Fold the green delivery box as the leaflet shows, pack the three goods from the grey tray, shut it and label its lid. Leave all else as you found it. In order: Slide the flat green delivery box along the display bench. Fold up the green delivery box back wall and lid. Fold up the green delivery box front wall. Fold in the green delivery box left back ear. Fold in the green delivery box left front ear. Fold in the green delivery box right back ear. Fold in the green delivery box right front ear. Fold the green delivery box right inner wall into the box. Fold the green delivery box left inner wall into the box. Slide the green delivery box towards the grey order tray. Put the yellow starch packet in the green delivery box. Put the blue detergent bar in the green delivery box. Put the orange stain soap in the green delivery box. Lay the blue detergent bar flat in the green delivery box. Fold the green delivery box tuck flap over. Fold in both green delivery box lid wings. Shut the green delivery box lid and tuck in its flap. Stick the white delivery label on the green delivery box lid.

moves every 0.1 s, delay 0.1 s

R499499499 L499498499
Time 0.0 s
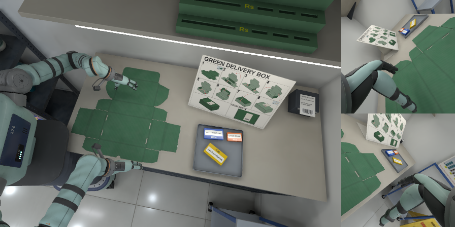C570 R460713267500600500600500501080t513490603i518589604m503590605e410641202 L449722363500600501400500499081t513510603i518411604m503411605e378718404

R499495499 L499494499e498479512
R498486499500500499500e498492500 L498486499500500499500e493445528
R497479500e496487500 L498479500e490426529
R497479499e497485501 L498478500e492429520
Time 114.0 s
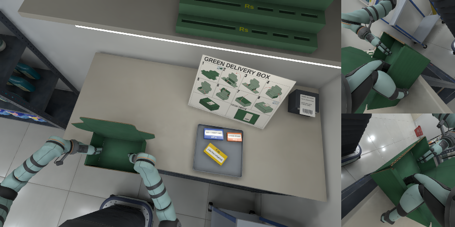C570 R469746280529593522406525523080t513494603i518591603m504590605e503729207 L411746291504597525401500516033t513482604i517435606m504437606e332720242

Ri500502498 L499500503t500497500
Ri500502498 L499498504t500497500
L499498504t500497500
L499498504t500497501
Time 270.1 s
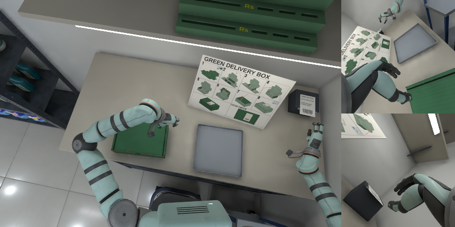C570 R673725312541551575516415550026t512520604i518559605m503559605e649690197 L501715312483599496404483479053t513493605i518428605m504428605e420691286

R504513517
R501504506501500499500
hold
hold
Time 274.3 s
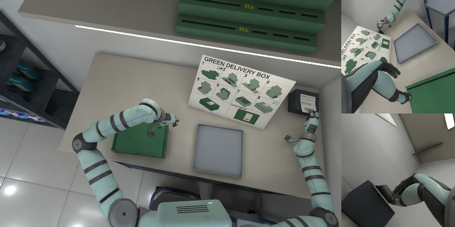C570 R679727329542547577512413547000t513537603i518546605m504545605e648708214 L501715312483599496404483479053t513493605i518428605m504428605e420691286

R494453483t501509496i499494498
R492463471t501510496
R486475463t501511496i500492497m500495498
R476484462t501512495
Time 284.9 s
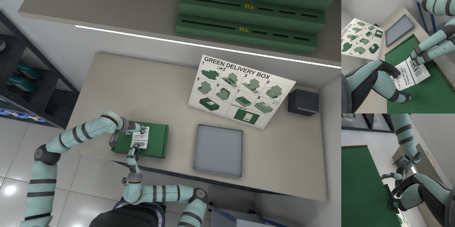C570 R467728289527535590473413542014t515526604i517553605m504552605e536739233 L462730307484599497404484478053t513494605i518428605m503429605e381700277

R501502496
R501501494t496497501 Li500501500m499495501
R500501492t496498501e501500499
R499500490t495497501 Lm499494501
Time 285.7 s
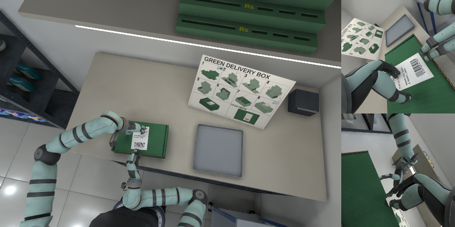C570 R466729283527535590473413542015t510524605i517552606m504552605e535741232 L462730307484599497404484478053t513494605i518427605m503429605e381700277

R502495485t502502500 L498493492m500494502
R520488489e521491494 L496492480i500499500m500495501
R539483496t502503500e542477488 L495495472i500499500m500502499
R546484509e549467485 L497503478m500504499
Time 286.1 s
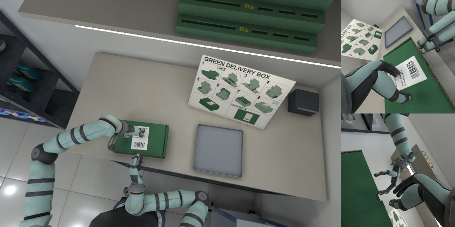C570 R472725279527536590473414542014t512525605i517552606m504552605e538742229 L461728301483599497404483478055t513494605i518428605m503423607e379698277

R546487522e546461484 L498508490m500504499
R545488529e541458482 L499507498
R541489528e532462482 Lm501502500
R524492517
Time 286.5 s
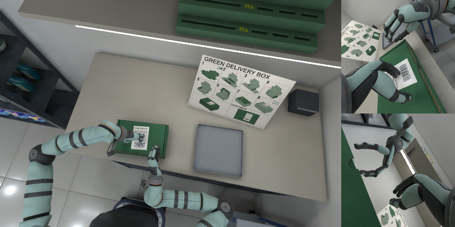C570 R492720288527535590473413542013t512527605i517552606m504552605e558726222 L461730298484599497404483478053t513494605i518428605m503427605e376699277

R507496505
hold
hold
R499499499 Lm500501501
hold
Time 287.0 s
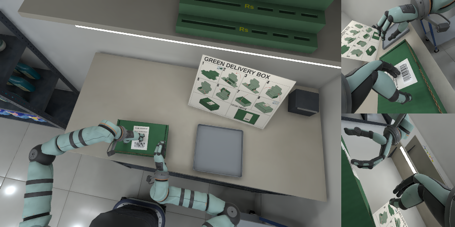C570 R496719291527535590473413542013t512527605i517552606m504552605e562720219 L461730298484599497404483478053t513494605i518428605m504427605e376699277

R498499500
hold
R498499500
Lm500502502
R499499499
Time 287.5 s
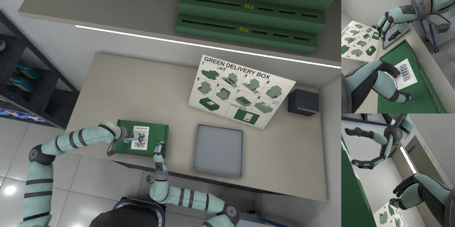C570 R496719291527535590473413542013t512527605i517552606m504552605e562721219 L461730298484599497404484478053t513494605i518428605m503428605e376699277

hold
R506495502t500495500i500504500m500505500 L498499498
R518488506t500490500i500510500m500510500 L498494497
R526482509t500485500i500515500m500515500 L497492489
R529481509t500484500i500516500m500515500e516470483 L497493477m500499499
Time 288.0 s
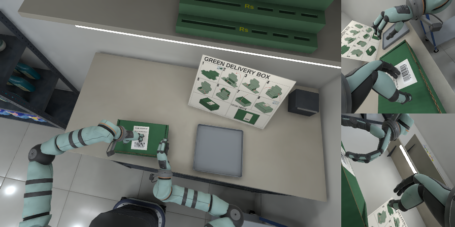C570 R501716293527535590473413542025t512521605i517559606m504559605e564717217 L460729297483599496404483478053t513494605i518428605m503429607e376699277

R530481509e515470482 L497499476
R530481509e513473481 L498507486
R529482510 L498509495
R529482511 L499504499
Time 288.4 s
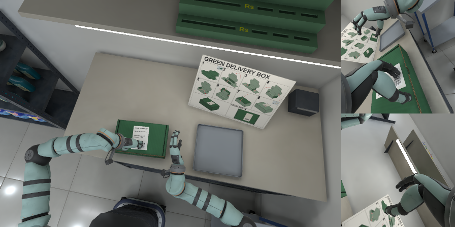C570 R515709298527535590473413542051t512507605i517572606m504571605e571705209 L459730289483599496404483478053t513494605i518428605m503428606e373698276

R522485507 L499498500
R509492502 L499491500
R501497500 L491478500
L478465501
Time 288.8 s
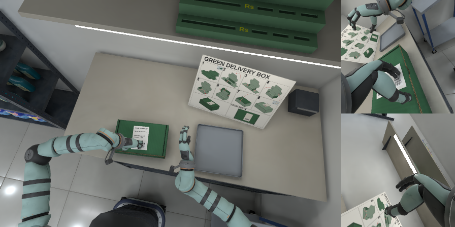C570 R523704300527535590473413542052t512507605i517572606m504571605e573698203 L459728289483598496404483478053t513494605i518428605m503428605e373698276

L466463504
L457470508
L452478512
L450481513
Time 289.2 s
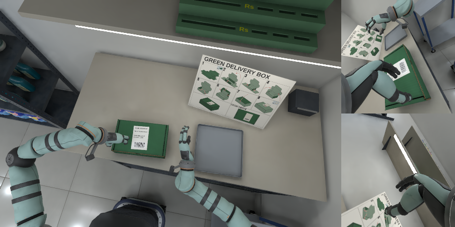C570 R522704300527535590473413542052t512507605i517572606m504571605e573698203 L444714292483599496404483478053t513494605i518428605m503428605e363690273

L450482513
L450481513
L461485510
L481493504
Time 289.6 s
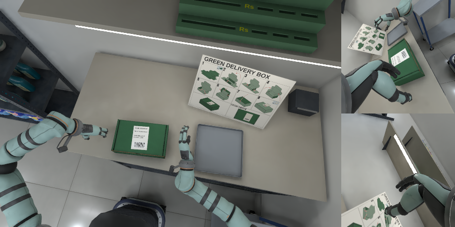C570 R522704300527535590473413542052t512507605i517572606m504571605e573699203 L423707299483599496404483478053t513494605i518428605m503428605e349686266

hold
hold
hold
hold
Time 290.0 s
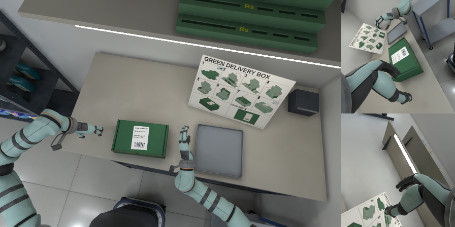C570 R522704300527535589473413542052t512507605i517572606m504571605e573699203 L420706299483598496404482478053t513494605i518428605m503428605e346686264

hold
R499497498
hold
R500498499
hold
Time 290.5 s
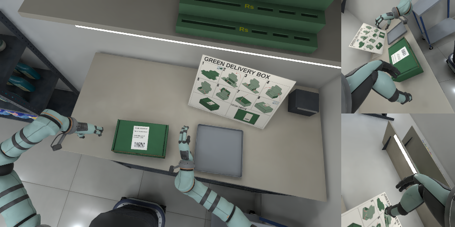C570 R522704300527535590473413542052t512507605i517572606m504571605e573698203 L420706299483598496404482478053t513494605i518428605m503428605e346686264

hold
hold
hold
hold
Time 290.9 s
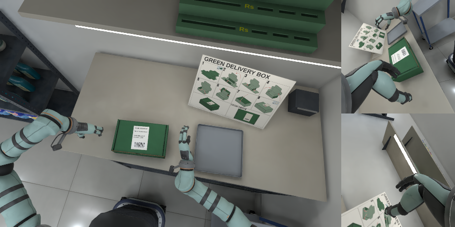C570 R522704300527535590473413542052t512507605i517572606m504571605e573698203 L420706299483598496404482478053t513494605i518428605m503428605e346686264

hold
hold
hold
hold
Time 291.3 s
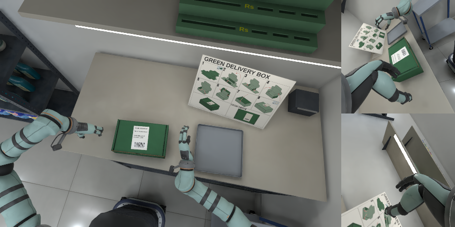C570 R522704300527535590473413542052t512507605i517572606m504571605e573698203 L420706299483598496404482478053t513494605i518428605m503428605e346686264

done
